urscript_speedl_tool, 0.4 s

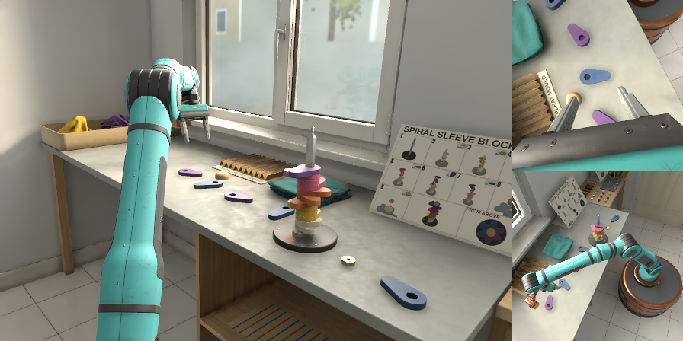R -203 302 1420, 23 90 -37, -85 0 -53, 72. Base. Camera 467, 1 28 96, 100 -3 0

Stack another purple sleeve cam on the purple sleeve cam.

speedl(in_tool([-0.239, -0.023, 0.059, 0.45, -0.02, -0.95]), a=5)
rq_move(88)
set_base([0.000, 0.000, 0.000])
